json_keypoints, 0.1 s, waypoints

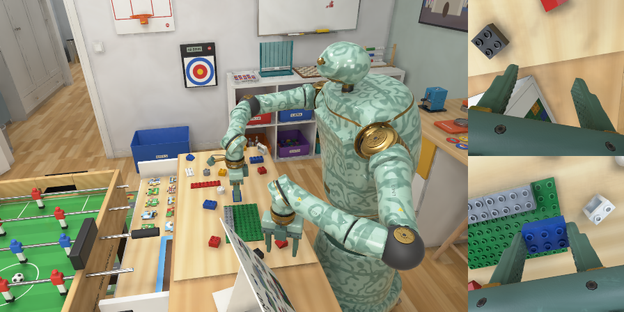R 519 35 88, -1 0 -100, -4 -100 0, 47. L 420 318 75, 0 0 -100, -92 39 0, 64. Base. Camera 603 981 780, -7 -87 -49, -99 11 -4
{"right": {"points": [519.9, 35.1, 207.6, 520.5, 68.1, 87.5, 517.8, 1.6, 87.7]}, "left": {"points": [420.2, 317.6, 195.2, 381.3, 333.6, 75.3, 458.4, 301.4, 75.1]}, "base": [0.0, 0.0, 0.000]}

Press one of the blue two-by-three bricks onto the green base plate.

{"right": {"points": [525.4, 60.5, 203.0, 526.8, 88.4, 82.9, 524.3, 31.8, 83.0]}, "left": {"points": [419.4, 317.3, 195.2, 380.9, 332.7, 75.1, 458.5, 301.6, 75.4]}, "base": [0.0, 0.6, 0.000]}
